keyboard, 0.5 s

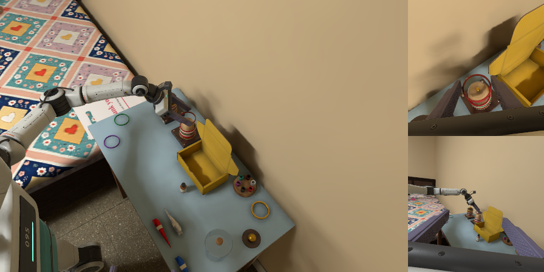R -91 745 132, 4 7 100, 100 0 -4, 128. L -2 969 794, 70 71 7, 9 0 -100, 71. Base. Camera 1871, 6 81 58, 100 -7 0

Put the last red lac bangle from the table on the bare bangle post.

L> d2 f12 j2 x4
